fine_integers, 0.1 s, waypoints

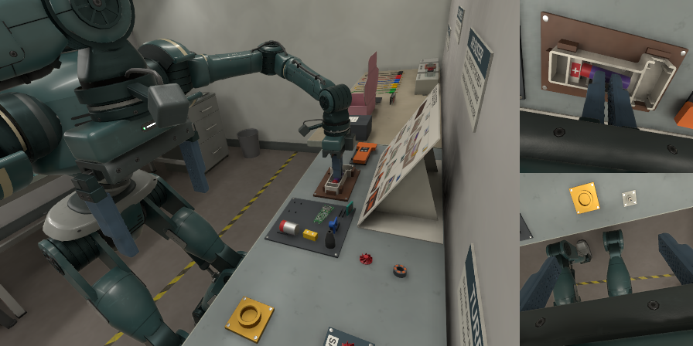R 383 -161 268, 0 0 -100, 0 -100 0, 110. L 447 342 41, 0 1 -100, -1 100 1, 6. Base. Camera 633 -327 445, -48 73 -48, 87 47 -16
38341,-16091,26755,-31395,14,-51,11000,44679,34242,4061,-134,31392,132,595,0,0,0

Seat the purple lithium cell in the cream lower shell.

38479,-16009,26747,-31406,16,-16,11000,44686,34244,2269,-120,31431,23,782,22,26,-4
